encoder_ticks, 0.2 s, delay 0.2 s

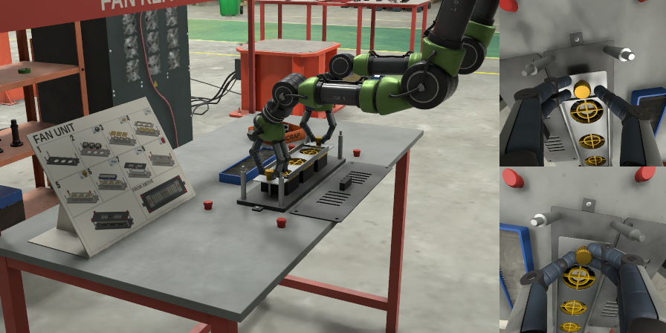R joints -4 8 79 8 -48 167, 583 -173 86, 0 0 -100, -97 -24 0, 15, tips 0 -17 144, 12 15 145, -12 15 146. L joints -4 8 80 8 -48 167, 582 171 87, 1 0 -100, 97 -24 1, 33, tips 0 26 145, 12 -25 147, -12 -24 146. Torso joints 836. Base. Camera -132 1615 647, 45 -83 -32, -88 -47 -1
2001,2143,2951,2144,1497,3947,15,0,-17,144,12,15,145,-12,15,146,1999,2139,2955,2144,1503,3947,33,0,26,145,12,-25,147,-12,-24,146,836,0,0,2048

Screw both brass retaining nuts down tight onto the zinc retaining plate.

2013,2147,2948,2214,1478,3835,2,0,-18,144,12,15,145,-12,16,145,2010,2143,2951,2205,1485,3854,17,0,17,145,12,-20,147,-12,-16,146,836,0,0,2048
